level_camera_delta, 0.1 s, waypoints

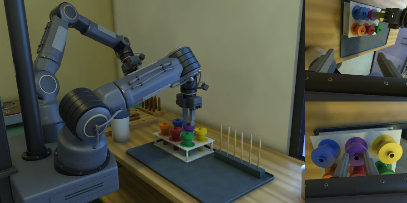R 139 465 1259, 0 100 0, 59 0 -81, 30. L -71 321 1402, 38 76 -52, 45 -65 -62, 91. Base. Camera 1380, -1 28 96, 100 4 0

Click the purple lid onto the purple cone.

R500494500500500499500 L501500500 B500500500
